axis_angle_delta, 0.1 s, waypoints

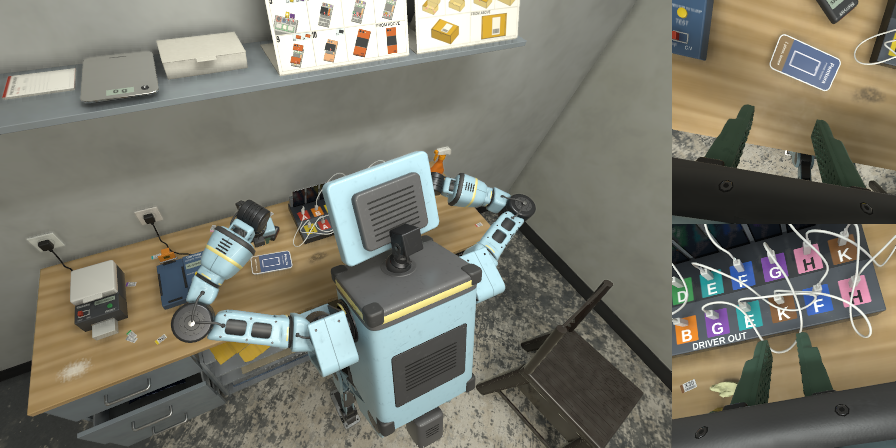R 517 -333 999, 55 1 -84, 0 -100 -1, 25. L 431 334 1104, 25 0 -97, 0 -100 0, 55. Base. Camera -237 408 2036, 54 -30 -78, -41 -91 6

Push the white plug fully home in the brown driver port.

right position: 2.2 0.1 -4.0; rotation: 0.00 -1.00 0.05 1.1
left position: 0.0 -0.1 -0.1; rotation: 0.49 0.72 -0.49 0.3
base: 0.0 0.0 0.0
